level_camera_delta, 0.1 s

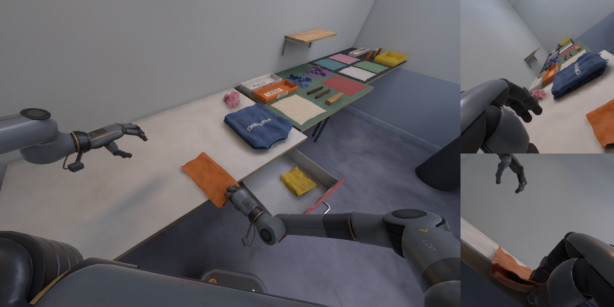R -9 625 313, -49 64 60, -40 -77 49, 0, tips 15 38 124, 24 51 125, 6 51 125, -13 47 121. L -351 416 403, 27 90 33, -56 43 -71, 64, tips 17 -7 123, 27 -87 125, 6 -87 124, -16 -87 121. Base. Head 9 49. Camera 1437, 0 75 66, 100 0 0

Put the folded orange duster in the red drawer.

R498494502499500499500t507540478i498475487m500486492r499500500 L500500500500500500499t500500500i500500500m500500500r500501500 B500500500
